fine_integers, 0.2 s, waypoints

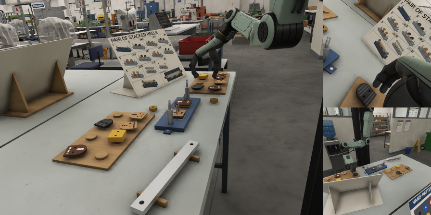R 273 -444 79, 0 0 -100, 97 -26 0, 62, tips 19 16 149, 31 97 150, 8 96 150, -13 48 79. Base. Camera 370 649 368, 10 -92 -38, -99 -7 -7
27325,-44407,7941,24884,19150,65,6210,1936,1551,14854,3112,9698,14986,783,9644,15013,-1342,4847,7941,0,0,0

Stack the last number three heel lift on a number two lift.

21602,-53774,8190,24828,19163,-54,6178,1933,1582,14852,3107,9696,14985,779,9705,15010,-1340,4847,7952,0,1,-1
